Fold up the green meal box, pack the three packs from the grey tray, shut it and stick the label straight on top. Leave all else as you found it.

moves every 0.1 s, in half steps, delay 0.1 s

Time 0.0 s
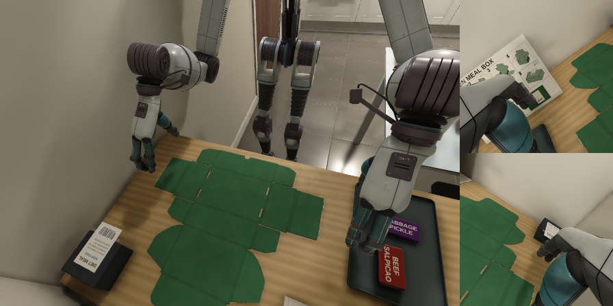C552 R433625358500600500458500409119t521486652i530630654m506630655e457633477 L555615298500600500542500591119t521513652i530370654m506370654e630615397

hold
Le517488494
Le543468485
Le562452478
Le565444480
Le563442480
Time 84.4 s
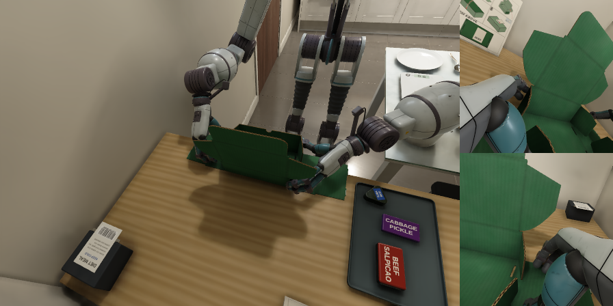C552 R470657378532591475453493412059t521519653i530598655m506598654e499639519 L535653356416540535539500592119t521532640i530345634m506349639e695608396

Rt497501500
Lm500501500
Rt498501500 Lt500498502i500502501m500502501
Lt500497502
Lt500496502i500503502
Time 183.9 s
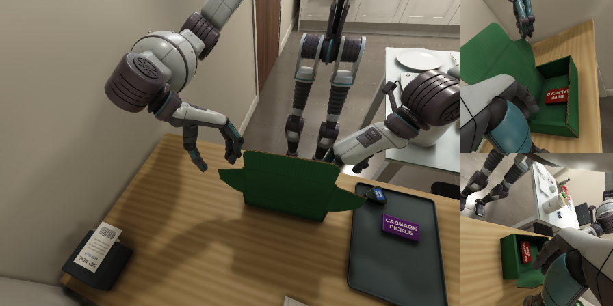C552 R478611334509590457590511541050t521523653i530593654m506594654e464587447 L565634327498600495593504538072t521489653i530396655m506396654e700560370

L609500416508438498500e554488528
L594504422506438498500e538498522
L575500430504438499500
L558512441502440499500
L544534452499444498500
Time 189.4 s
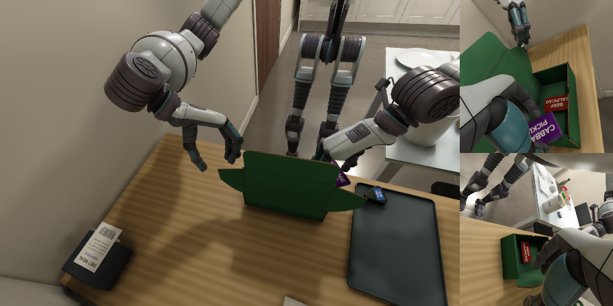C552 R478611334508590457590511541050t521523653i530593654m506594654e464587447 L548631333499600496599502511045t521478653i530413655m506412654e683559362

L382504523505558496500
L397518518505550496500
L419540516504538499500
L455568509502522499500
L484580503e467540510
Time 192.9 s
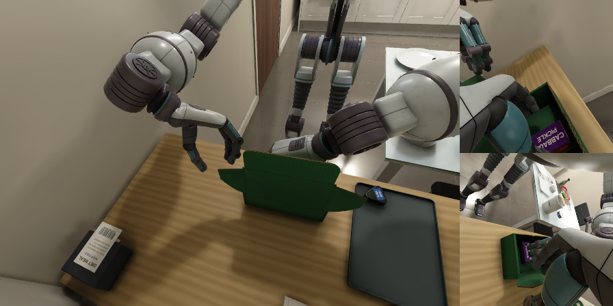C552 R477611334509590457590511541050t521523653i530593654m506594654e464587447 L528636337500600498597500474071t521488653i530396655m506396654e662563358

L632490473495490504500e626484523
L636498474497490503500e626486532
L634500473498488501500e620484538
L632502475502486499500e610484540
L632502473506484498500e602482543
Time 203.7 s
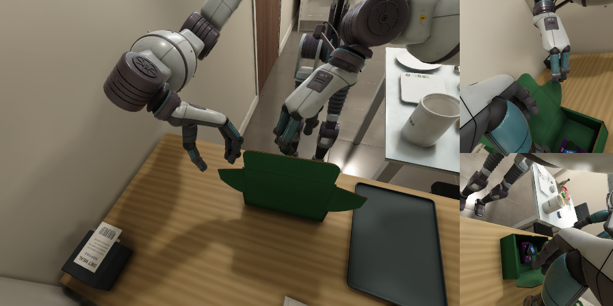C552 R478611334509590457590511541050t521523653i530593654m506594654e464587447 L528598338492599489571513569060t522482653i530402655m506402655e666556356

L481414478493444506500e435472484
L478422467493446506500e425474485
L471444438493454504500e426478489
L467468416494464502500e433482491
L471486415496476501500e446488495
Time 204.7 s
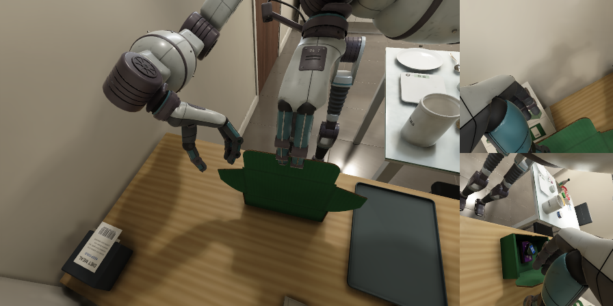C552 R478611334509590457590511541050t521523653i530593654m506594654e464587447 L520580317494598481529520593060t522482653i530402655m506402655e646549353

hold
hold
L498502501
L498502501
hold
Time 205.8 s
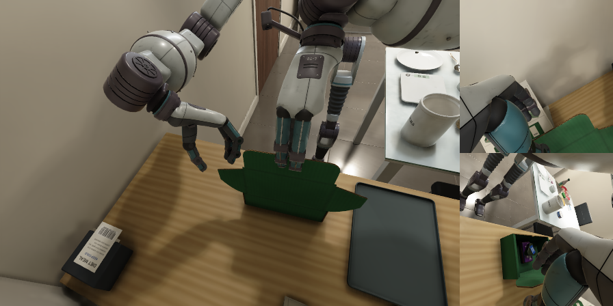C552 R478611334509590457590511541050t521523653i530593654m506594654e464587447 L519585317494598481530521593051t522478653i530406655m506407655e646552354

L501538502t500496500i500506500m500506500
L501540502i500506500m500506500e503514503
L501538502t499496500i500506500m499506500
L498532501t499496500i500506500m499506500
L498522501t500496500i500506500m500506500
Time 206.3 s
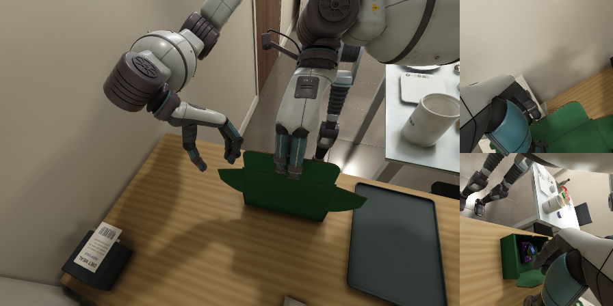C552 R478611334509590457590511541050t521523653i530593654m506594654e464587447 L519594317494598480530521593037t521473653i530415655m506416655e646556355

L500510500t500496500i500506500m500506500
Lt500496500i500506500m500506500
Lt500495500i500506500m500506500
Lt500495500i500507500m500506500
Lt500495500i500507500m500506500
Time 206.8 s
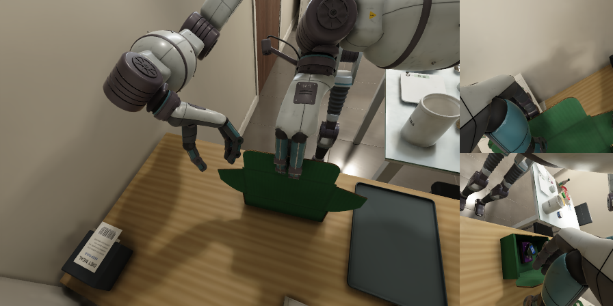C552 R478611334509590457590511541050t521523653i530593654m506594654e464587447 L519596317494598480530521593022t521467653i530424655m506425655e646557355

Lt500495500i500507500m500506500
Lt500495500i500507500m500506500
Lt500495500i500507500m500506500
Lt500495500i500505499m500505499
Lt500495500
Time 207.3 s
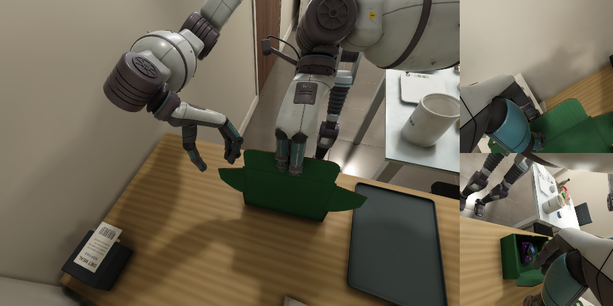C552 R478611334509590457590511541050t521523653i530593654m506594654e464587447 L519596317494598480530521593005t522459653i530434655m506434655e646557355

Lt500495500
Lt500494500m500501500
L501500502498500501500t500495498i500504498m500502499
L502504508487500504500t501486495i500511496m501505498
L505510515473500508500t502478491i499517493m501509496
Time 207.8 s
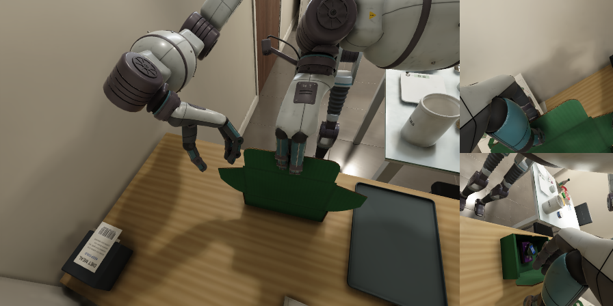C552 R478611334509590457590511541050t521523653i530593654m506594654e464587447 L519596318493597477529524593000t522455653i530436654m506435654e647557355

L507514523458500514500t502476491m501508496e525530507
L510520528449500517500i499517493m500509496e524538510
L511524530445500518500e520546513
L510528528444500516500t503477491m500508496e513552517
L508534527444500516500e506556519
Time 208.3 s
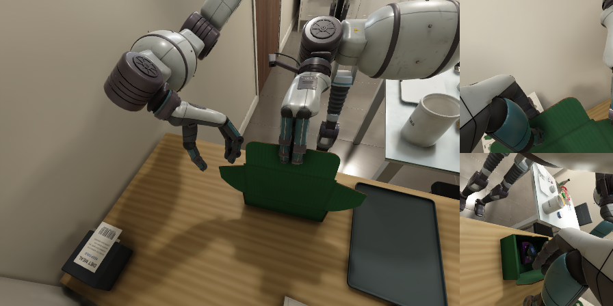C552 R478611334509590457590511541050t521523653i530593654m506594654e464587447 L521597323481578441524563574000t521453652i530436655m505435654e652566357

L508540527442500517500e500558521
L508544527443500519500e492558521
L509546522443500519500e485556521
L507552517445498518500e477554521
L503558510446498516500e468554524
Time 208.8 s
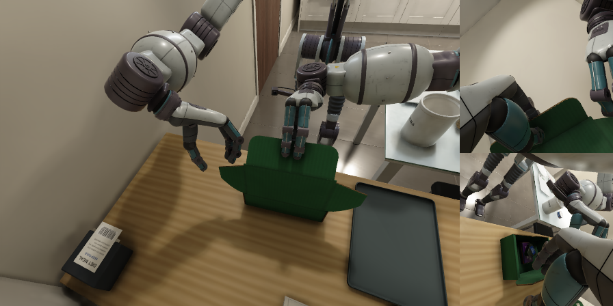C552 R478611334509590457590511541050t521523653i530593654m506594654e464587447 L523603329471538412511593536000t522452652i530435655m505435654e650579362

L501556504452498514500e465548523
L500548500462500511500e468538520
L499532498477500507500
hold
hold
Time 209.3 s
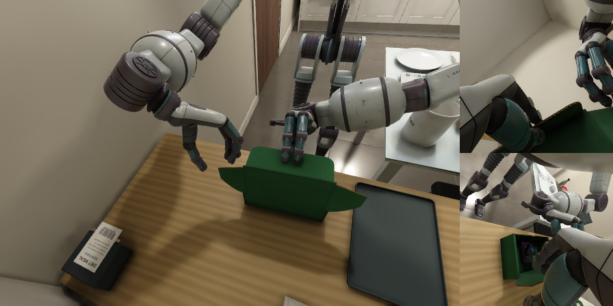C552 R478611334509590457590511541050t521523653i530593654m506594654e464587447 L523610330470509405503600509000t522454653i530436655m505435654e644586366

hold
hold
L498494494517500495500t501488496i499509497m501504498
L497480490533500490500t500501500i500501500m500501500
L497462488545500484500i500499500m500499500e534458480
L497454488551500483500e532448476
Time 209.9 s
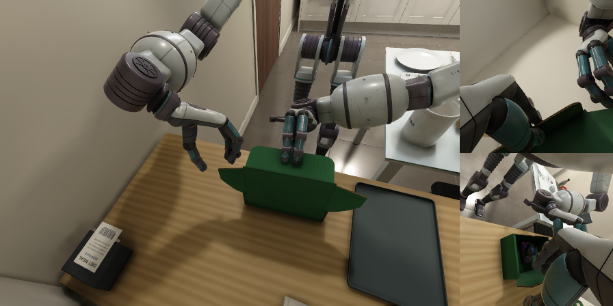C552 R478611334509590457590511541050t521523653i530593654m506594654e464587447 L523608329470523407506597522000t521456653i530435655m505435654e648583364

L499444496547500484500t500500499i500499500m500499500e529448477
L503444510540500488500t500501500i500499500m500499500e522458483
L507442523529502491500t500505500i500495500m500495500e517464487
L513438530521502492500t500509500i500488500m500489500e517464489
L524448526519510486500t500511500i500485501m500487500e540456488
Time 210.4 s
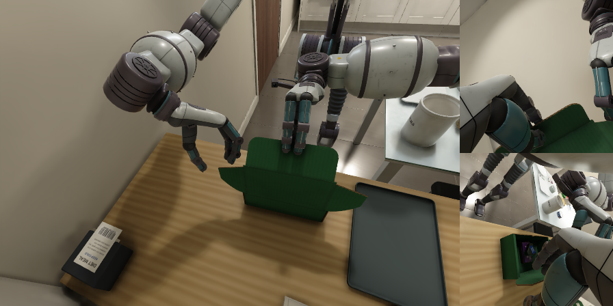C552 R477611334509590457590511541050t521523653i530593654m506594654e464587447 L524595331474555421517583553007t521458653i530432655m505431654e654572360

L537460518519520480500t500511501i500486500m501487500e569442488
L551482504519532472500t500511500i500489499m501488500e606428492
L561498494519542467500t500511500i500490499m501489500e625418500
L566506489519546465500t500510500i500490500m500490500e633410511
L564508491521548465500t500505500e625406519
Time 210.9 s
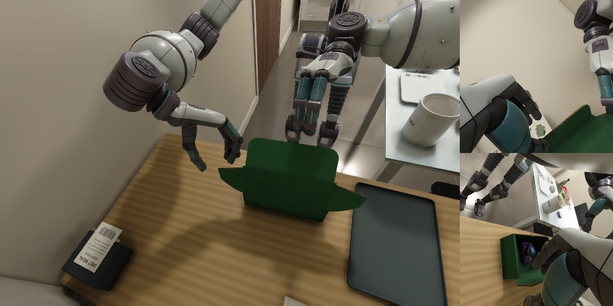C552 R478611334509590457590511541050t521523653i530593654m506594654e464587447 L534590334472572437547568557043t521475653i530412655m506411654e678555359

L562508492521548465500e611402523
L562510490521548467500t500499500e595400526
L561512488521546467500
L559508487519544467500
L553506489518542470500
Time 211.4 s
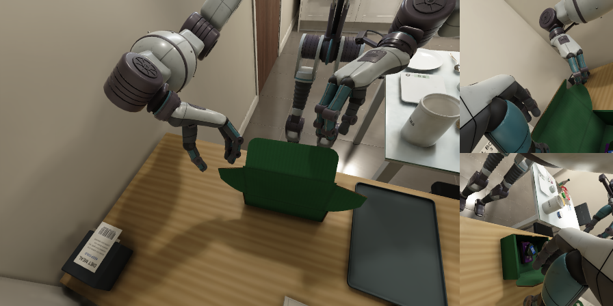C552 R478611334509590457590511541050t521523653i530593654m506594654e464587447 L549593334476588460583540539051t521478653i530407655m506407654e699531364

L547508490519538472500
L543506491517534474500e492380509
L538506489512530478500
L533508486508530479500e476414505
L531510485508530479500e481454499
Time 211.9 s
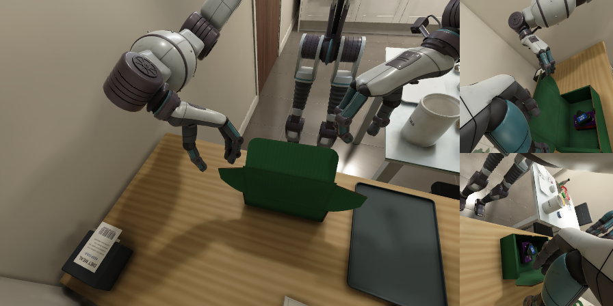C552 R477611334509590457590511541050t521523653i530593654m506594654e464587447 L561595333486596476597518515051t521478653i530407655m506407654e699506367

L523512481503532482500e492502494
L520520475499538488500e503550491
L514524469495544491500e507578489
L508526462490550495500e501586489
L503530460485554498500e488580487
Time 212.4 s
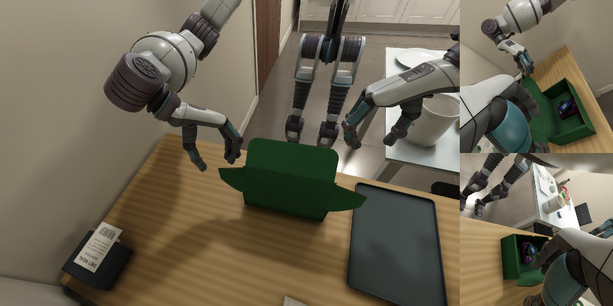C552 R478611334508590457590511541050t521523653i530593654m506594654e464587447 L566598327490597478598506482051t521478653i530407655m506407654e698517365

L500536456483556499500e478568483
R500502500500498500500 L497532453482558501500e468554482
R501502498500494500500 L493532454481558499500
R505504496500490500500 L493530454481558499500
L491532455483556499500
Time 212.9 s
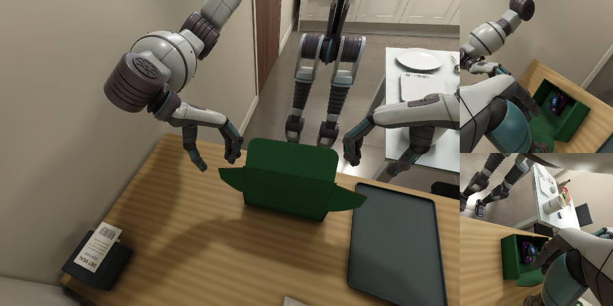C552 R478611334510590457589511544050t521523653i530593654m506594654e464586446 L565606316478593471578499438051t521478653i530407655m506407654e691531361

L491532457483554499500e443530477
L489524462483548499500e446518480
L490516472487538500500e456510486
L493508483491520498500
L498502494496506499500
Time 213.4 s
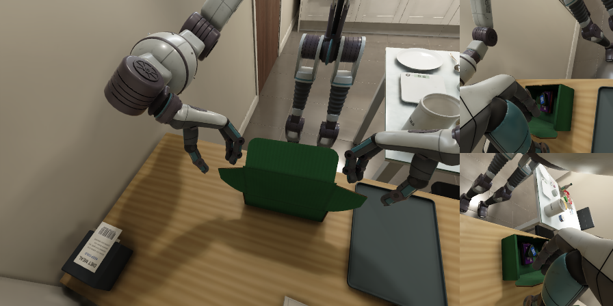C552 R478611334510590457588511545050t521523653i530593654m506594654e464586446 L562612307466590472547490412051t521478653i530407655m506407654e679536357

hold
hold
hold
hold
R514508492 L484508501
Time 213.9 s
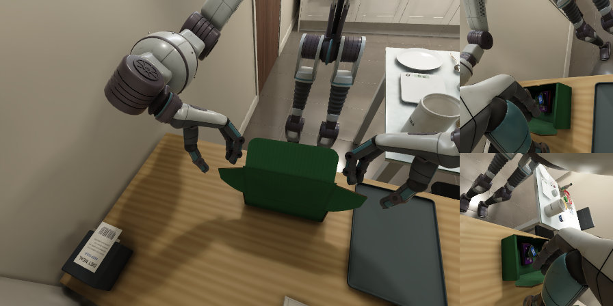C552 R479612334510590457588511546050t521523653i530593654m506594654e465586446 L562612307466590471546489412051t521478653i530407655m506407654e679536357

R528512483 L467514501
R541518477 L455518503
R541520475 L454520501
R541518475 L453518503500502500500e457506490
R536516479 L459516504
